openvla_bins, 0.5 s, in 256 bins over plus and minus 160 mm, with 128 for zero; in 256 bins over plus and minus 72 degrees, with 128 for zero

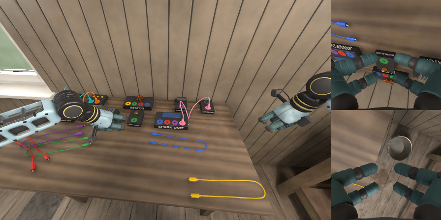R 409 67 489, -4 61 79, 97 -18 19, 22, tips 19 -19 109, 19 20 109, -19 19 109, -19 -20 109. L -211 74 551, 29 40 87, -95 8 29, 23, tips 19 19 109, 19 -20 109, -19 -19 109, -19 19 109. Base. Camera 528, 0 -74 -68

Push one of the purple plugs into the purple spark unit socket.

128 128 128 128 128 128 51 128 128 128 128 128 128 128 128 128 128 128 128 84 123 132 145 162 205 52 128 128 128 128 128 128 128 128 128 128 128 128 128 128 128
